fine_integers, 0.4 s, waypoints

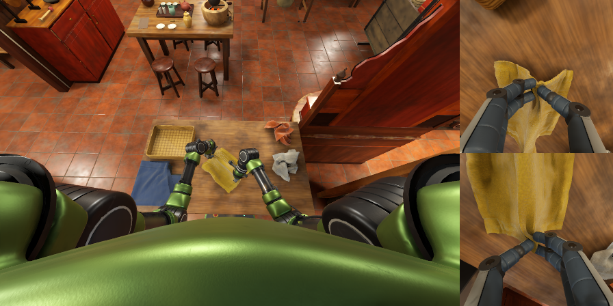R 348 -65 903, 10 -8 -99, 77 -63 12, 0, tips 0 -12 143, 12 3 145, -12 2 145. L 492 116 904, 6 -5 -100, 77 -63 8, 1, tips 0 10 144, 12 -8 146, -12 -8 146. Base. Head 0 66. Camera 92 0 1811, 41 0 -91, 0 -100 0
34757,-6490,90315,27389,12937,813,0,0,-1190,14285,1152,315,14519,-1151,152,14537,49184,11587,90392,27800,13109,503,56,0,953,14392,1151,-837,14632,-1152,-789,14578,0,0,0,-4,11488

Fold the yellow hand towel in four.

38115,-8193,95762,25549,12941,1922,0,0,1603,12661,1151,-1954,13224,-1152,-2109,13049,51817,10419,95830,26723,13461,1054,0,0,-2021,12421,1151,1748,13143,-1151,1711,13166,0,5,1,21,11487
